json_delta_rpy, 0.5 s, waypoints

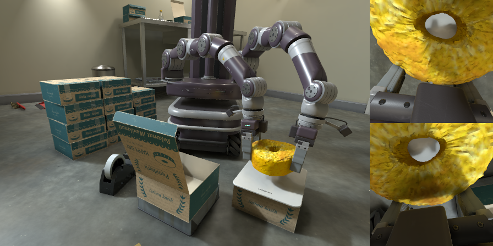R 488 189 183, 4 9 -100, 90 -44 0, 85. L 552 319 186, 8 -11 -99, -89 43 -12, 85. Camera 1167 50 496, -94 -14 -31, -16 99 2

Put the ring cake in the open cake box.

{"right": {"position": {"x": 4.0, "y": -6.8, "z": 6.6}, "rotation": {"roll": 0.4, "pitch": -0.3, "yaw": 0.0}}, "left": {"position": {"x": 1.9, "y": -12.0, "z": 3.8}, "rotation": {"roll": -0.5, "pitch": 0.3, "yaw": 0.0}}}
